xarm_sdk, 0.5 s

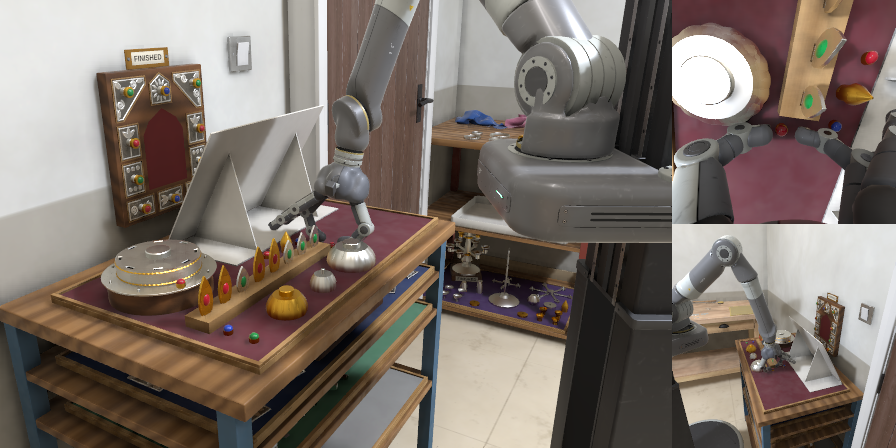R 411 -299 26, 19 6 -98, 93 -34 16, 26, tips 0 -26 158, 30 124 157, 0 24 161, -30 124 157. Base. Camera 380 871 486, 2 -94 -34, -100 -2 0
arm.set_servo_cartesian([411.0, -299.3, 25.7, 170.9, -7.1, 71.1])
arm.set_gripper_position(147)
arm.move_thumb(0.0, -25.9, 158.1)
arm.move_index(30.3, 124.5, 157.0)
arm.move_middle(0.0, 23.7, 160.5)
arm.move_ring(-30.3, 124.5, 157.0)
base.move(0.0, 0.0, 0.0)

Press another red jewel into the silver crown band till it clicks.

arm.set_servo_cartesian([411.0, -299.4, 20.2, 170.8, -7.1, 71.1])
arm.set_gripper_position(133)
arm.move_thumb(0.0, -23.4, 158.1)
arm.move_index(30.3, 124.3, 157.4)
arm.move_middle(0.0, 20.7, 160.5)
arm.move_ring(-30.3, 124.3, 157.4)
